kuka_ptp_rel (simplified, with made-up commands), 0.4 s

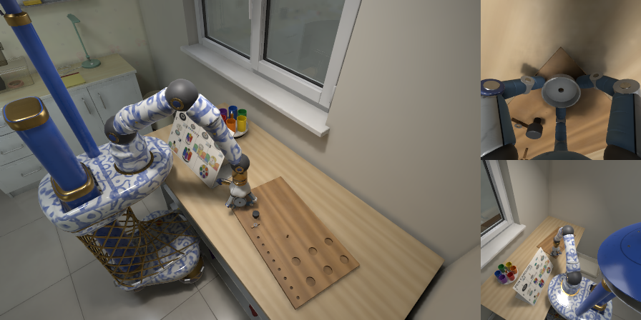R joints 55 50 6 104 -10 26 -47, 351 -352 757, 0 0 -100, 100 9 0, 53, tips 0 -35 136, 30 17 135, -30 17 135. Torso joints 536. Base. Camera -62 -865 1675, 45 55 -70, 78 -63 0

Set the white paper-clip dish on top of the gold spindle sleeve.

PTP_REL {A1 -0.03, A2 0.10, A3 -0.01, A4 -0.11, A5 -0.01, A6 0.04, A7 0.02}
GRIP(35.7)
SET_thumb({thumb_x 0.0, thumb_y 4.6, thumb_z 2.6})
SET_index({index_x -7.5, index_y -4.0, index_z -0.7})
SET_middle({middle_x 6.9, middle_y -4.3, middle_z -0.6})
